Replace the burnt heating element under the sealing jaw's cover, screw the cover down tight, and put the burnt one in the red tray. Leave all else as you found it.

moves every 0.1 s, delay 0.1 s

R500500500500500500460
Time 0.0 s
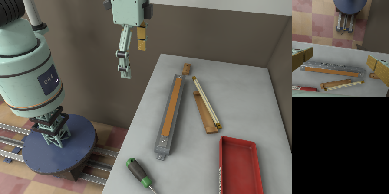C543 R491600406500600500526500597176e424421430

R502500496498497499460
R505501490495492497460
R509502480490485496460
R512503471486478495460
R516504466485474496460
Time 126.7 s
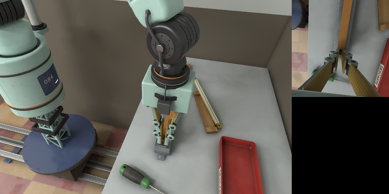C543 R516630346500600500597500474009e453455389

hold
R500500500500500500497
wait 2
R500498500
R500495500
R501491501
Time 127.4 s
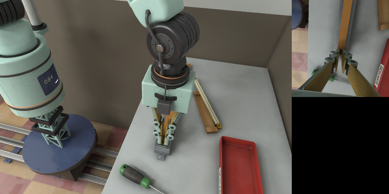C543 R516630346500600500597500474008e453455389

R502487503
R504486513
R508486526
R513491542
R517495553
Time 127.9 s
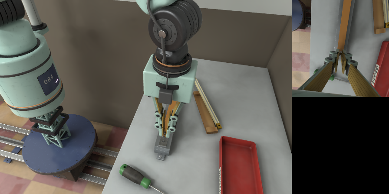C543 R518624351500600500597500474008e451451394

R519499558
R519499558
R519500558
R520500559
R519500559
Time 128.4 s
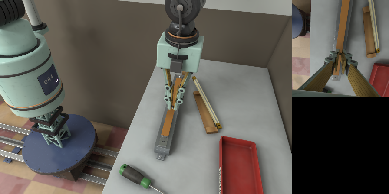C543 R528623383500600499597500474008e458448415

R518500559
R519500559
R519501559
R519501558
R519500559
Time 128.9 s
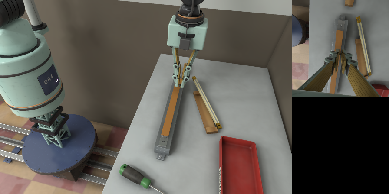C543 R537623414499600498597500474008e464448434

R519500559
R519500558
R518503555
R517506551
R514514540
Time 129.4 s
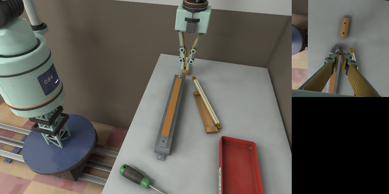C543 R546623444499600498597500474008e469451451

R509520528
R505520515
R503514509
R502507503
hold
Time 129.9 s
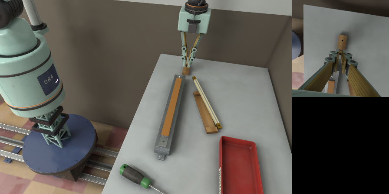C543 R550631455499600499597501474008e474456456

hold
hold
R500502500
R500505501
R500508501
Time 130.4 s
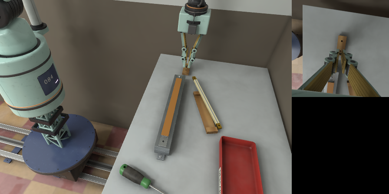C543 R550632455500600500597500474008e474456455

R501510501
R501510501
R500508501
R500505500
R500503499
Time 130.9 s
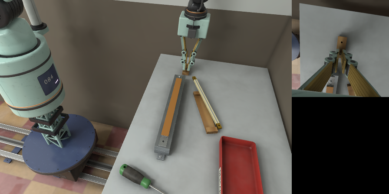C543 R550636456500600500597500474008e477459456

hold
R500501500
hold
hold
R500500500500500500510
hold
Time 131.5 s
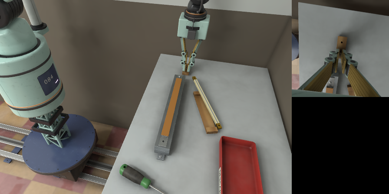C543 R550637455500600500597500474008e477460456

hold
hold
hold
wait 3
R500497500
R500493500
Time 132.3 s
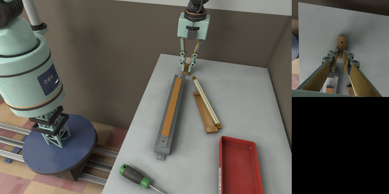C543 R550637455500600500597500474018e477460456

R499486499
R498480497
R494475490
R490473481
R485478469
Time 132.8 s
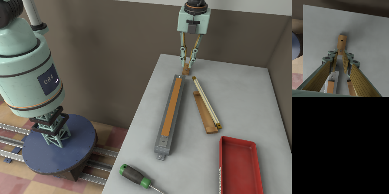C543 R549629454500600500597500474018e473454455

R481487461
R480498460
R481504465
R488507476
R493507487
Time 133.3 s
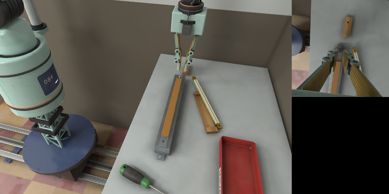C543 R540624436501600501597500474018e465448443

R498505495
hold
hold
hold
R500502500
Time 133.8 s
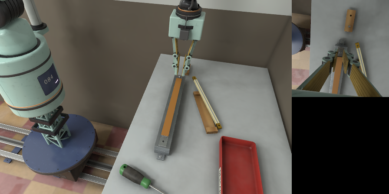C543 R538626432500600500597500474018e466449441

R500506500
R501509499
R501510499
R500508499
R499505500
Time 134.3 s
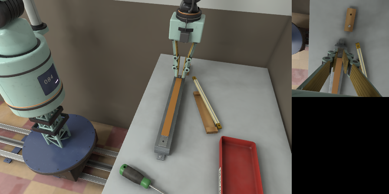C543 R539629432500600500597500474018e468450441

R500502500
hold
hold
hold
R500500500500500500490
hold
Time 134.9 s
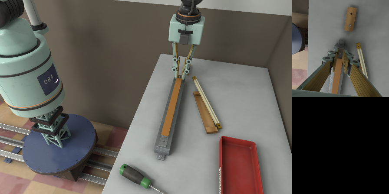C543 R539630432500600500597500474018e469451441

hold
hold
hold
hold
R500498500500500500497
R500495500
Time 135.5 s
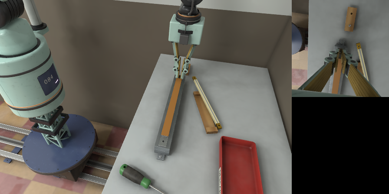C543 R539630432500600500597500474008e469451441

R500490501
R501485503
R505482512
R509486520500500500507
R508493517
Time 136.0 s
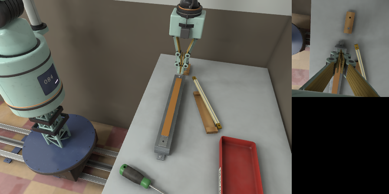C543 R540625435500600500597500474001e466449443

hold
hold
hold
hold
R499497496501503498540
